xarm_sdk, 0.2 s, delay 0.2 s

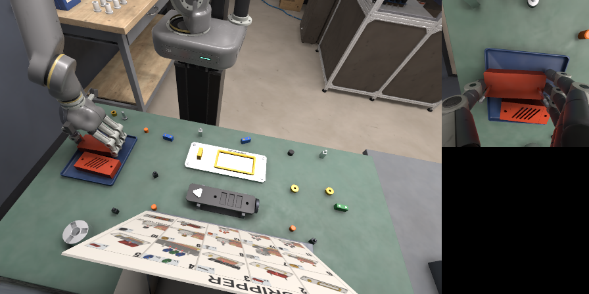R 443 -198 37, 0 0 -100, -11 99 0, 116, tips 0 -72 177, 30 67 178, 0 68 178, -30 67 178. Base. Camera 783 260 641, -59 -7 -80, -24 97 9
arm.set_servo_cartesian([443.4, -198.1, 37.1, -179.8, -0.1, -173.9])
arm.set_gripper_position(649)
arm.move_thumb(0.0, -71.9, 176.8)
arm.move_index(30.3, 67.1, 178.3)
arm.move_middle(0.0, 67.7, 178.2)
arm.move_ring(-30.3, 66.9, 178.3)
base.move(0.0, 0.0, 0.0)

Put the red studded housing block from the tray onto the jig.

arm.set_servo_cartesian([439.1, -174.8, 62.3, -179.9, 0.0, -174.1])
arm.set_gripper_position(566)
arm.move_thumb(0.0, -47.8, 177.2)
arm.move_index(30.3, 52.9, 179.0)
arm.move_middle(0.0, 52.4, 178.9)
arm.move_ring(-30.3, 52.6, 179.1)
